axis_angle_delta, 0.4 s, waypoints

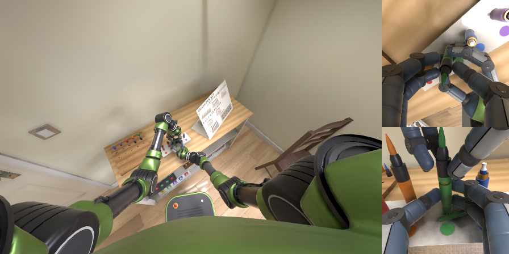R 544 49 66, 88 46 -10, 46 -89 0, 8, tips 0 -12 144, 12 13 146, -12 13 146. L 548 47 112, 5 15 -99, -31 -94 -16, 15, tips 0 17 145, 12 -15 146, -12 -14 146. Base. Camera 104 -11 939, 53 -8 -84, -15 -99 0

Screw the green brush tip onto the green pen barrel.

right position: -0.1 0.0 0.0; rotation: 0.11 -0.97 -0.21 0.1; gripper: 0.0; thumb: 0.0 2.0 -1.0; index: 0.0 -1.9 -1.0; middle: 0.0 -2.2 -1.1
left position: 0.1 0.0 0.0; rotation: -0.01 -0.04 1.00 57.0; gripper: 1.1; thumb: 0.0 -0.2 0.0; index: 0.0 0.2 0.0; middle: 0.0 0.2 0.0
base: 0.0 0.0 0.0
